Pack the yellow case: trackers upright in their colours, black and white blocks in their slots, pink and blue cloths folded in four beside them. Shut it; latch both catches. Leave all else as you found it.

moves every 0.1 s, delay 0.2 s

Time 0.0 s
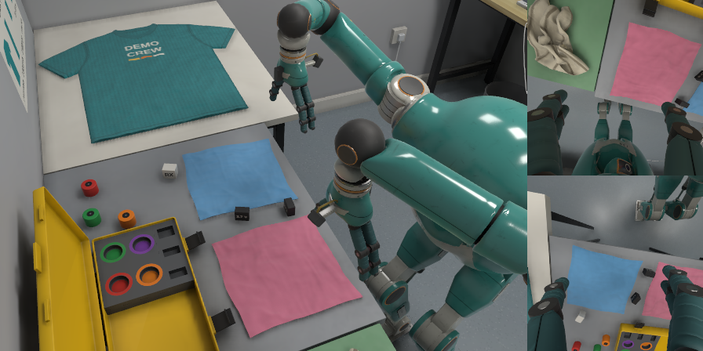C544 R518674489500600501554501416126t500425646i512574647m488574647e541644552 L535670382500600500445500583126t500575645i512426647m488426647e595625338

hold
B502498499
B508493498
B515487496
B522481494
B529475493
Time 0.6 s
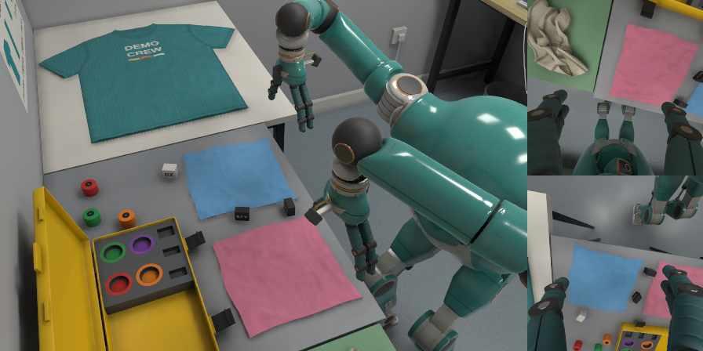C544 R514674490500600501554501416126t500425646i512574647m488574647e538644553 L531669383500600501445499584126t500575645i512426647m488426647e590625339

B534471491
B537468490
B539466490
B539465490
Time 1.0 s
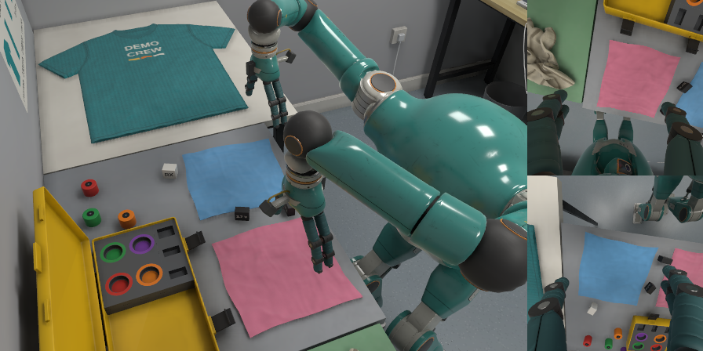C544 R496674496500600501552501414126t500425646i512574647m488574647e522644559 L510670388500600501448500585126t500575645i512426647m488426647e568625342

B538466490
B536469490
B532472491
B528476493
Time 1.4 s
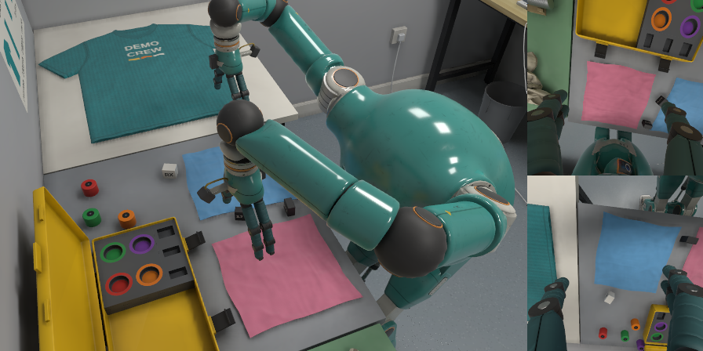C544 R475674504500600501549500413126t500425646i512574647m488574647e503644565 L486670396500600500450500587126t500575645i512426647m488426647e543625348

B521482495
B514488496
B507494498
hold
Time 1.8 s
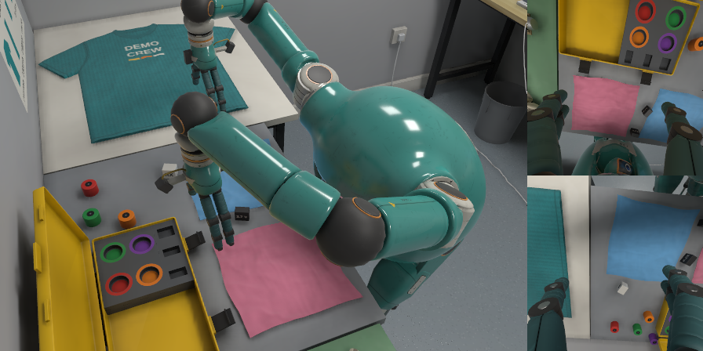C544 R463674508500600501547500412126t500425646i512574647m488574647e492644569 L472670400500600500452500588126t500575645i512426647m488426647e528625351

hold
hold
hold
hold
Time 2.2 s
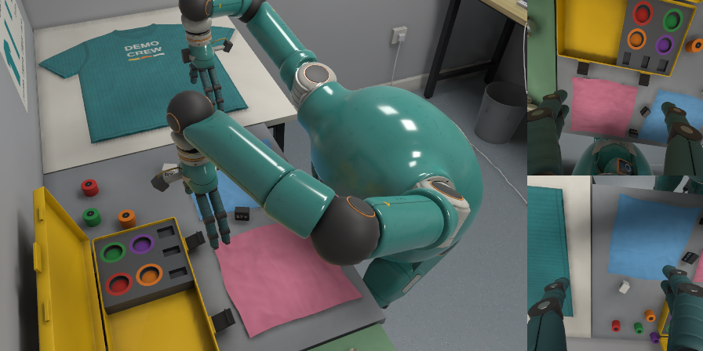C544 R463674508500600501547501412126t500425646i512574647m488574647e492644570 L472669400500600500452500588126t500575645i512426647m488426647e528625351

hold
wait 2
R499501501499501500500
R498501501
R498501501499501500500e499504501
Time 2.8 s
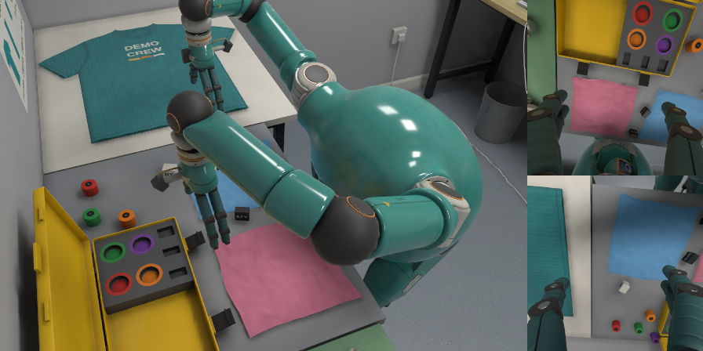C544 R463674508500600500547500412126t500425646i512574647m488574647e492644570 L472670400500600500452500588126t500575645i512426647m488426647e528625351

R498502501499502500500e498505500
R497503501499502500500e499505501
R497503502498502500500e501505502
R497503502498502499500e501504502
